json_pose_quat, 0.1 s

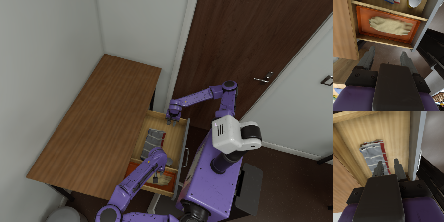R 342 -345 202, -3 1 -100, -98 -21 3, 33. L 298 23 262, 0 0 -100, -98 -21 0, 74. Base. Camera 228 375 1365, 13 -56 -82, -90 -41 14
{"right": {"position": [0.342, -0.345, 0.202], "rotation": [0.005, 0.779, -0.627, -0.016], "gripper": 0.033}, "left": {"position": [0.298, 0.023, 0.262], "rotation": [0.002, -0.779, 0.627, 0.000], "gripper": 0.074}, "base": [0.000, 0.000, 0.000]}

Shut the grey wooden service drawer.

{"right": {"position": [0.314, -0.357, 0.187], "rotation": [-0.014, 0.776, -0.631, -0.011], "gripper": 0.028}, "left": {"position": [0.297, 0.023, 0.262], "rotation": [0.003, -0.779, 0.627, 0.000]}, "base": [0.000, 0.000, 0.001]}
